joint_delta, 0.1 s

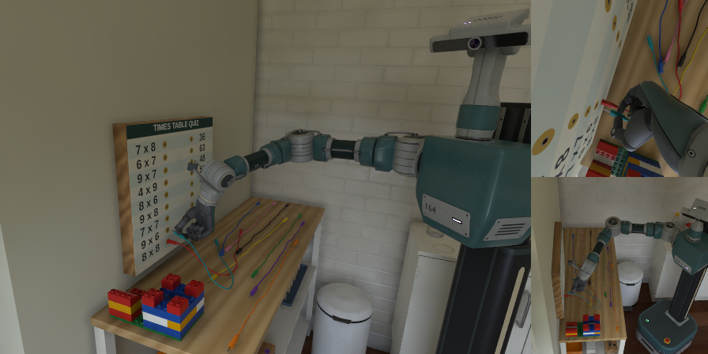R joints 87 48 -98 78 -108 66 -3, 696 -288 105, 73 28 -63, -39 -59 -71, 0, tips 18 35 106, 19 55 108, 7 44 66, -10 42 59, -22 41 53. Torso joints 590. Base. Camera 667 543 511, -24 -93 -26, -97 24 5

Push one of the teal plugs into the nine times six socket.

R498484504466515508491501t500503499i501496498m500500499r500500500l500500500 B500500500
